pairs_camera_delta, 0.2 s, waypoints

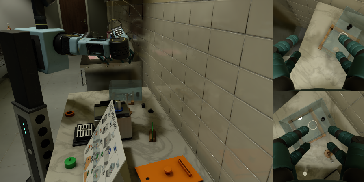R -62 -212 1417, 23 66 71, 89 16 -44, 34, tips 19 -25 131, 19 25 131, -19 25 131, -19 -25 131. L -224 -234 1578, 56 59 58, 50 31 -81, 72, tips 19 44 131, 19 -44 131, -19 -45 131, -19 44 131. Base. Camera 1423, -1 -93 -38

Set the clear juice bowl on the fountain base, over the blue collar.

R: position x=+24 y=+16 z=+24 rotation rx=-5.8 ry=-5.5 rz=-0.8 grip=-9 thumb thumb_x=+0 thumb_y=+2 thumb_z=+0 index index_x=+0 index_y=-2 index_z=+0 middle middle_x=+0 middle_y=-2 middle_z=+0 ring ring_x=+0 ring_y=+2 ring_z=+0 | L: position x=+4 y=+13 z=-9 rotation rx=-4.0 ry=-7.4 rz=-0.3 grip=-22 thumb thumb_x=+0 thumb_y=-11 thumb_z=+0 index index_x=+0 index_y=+12 index_z=+0 middle middle_x=+0 middle_y=+12 middle_z=+0 ring ring_x=+0 ring_y=-11 ring_z=+0 | base forward=+0 left=+0 turn_left=+0.0
